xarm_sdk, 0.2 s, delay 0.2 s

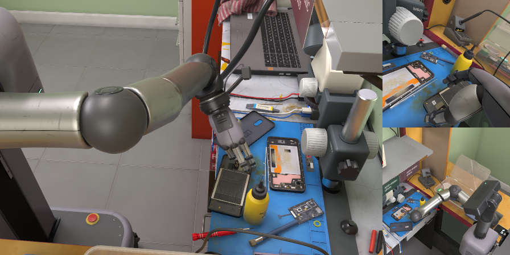R 557 4 60, 41 10 -91, 22 -97 0, 62, tips 13 3 105, 20 77 106, 5 79 105, -8 34 55. Camera 487 -531 654, -6 71 -70, 100 9 0
arm.set_servo_cartesian([556.9, 4.0, 60.1, -179.9, -24.9, 12.9])
arm.set_gripper_position(657)
arm.move_thumb(12.9, 3.0, 104.9)
arm.move_index(19.8, 76.6, 105.9)
arm.move_middle(5.5, 79.3, 105.4)
arm.move_ring(-8.5, 33.7, 55.3)

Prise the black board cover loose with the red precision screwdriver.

arm.set_servo_cartesian([494.8, -34.1, 72.7, -179.9, -37.4, 16.8])
arm.set_gripper_position(305)
arm.move_thumb(12.7, 20.6, 104.5)
arm.move_index(19.8, 59.7, 105.3)
arm.move_middle(5.5, 60.1, 105.5)
arm.move_ring(-8.5, 33.6, 55.3)
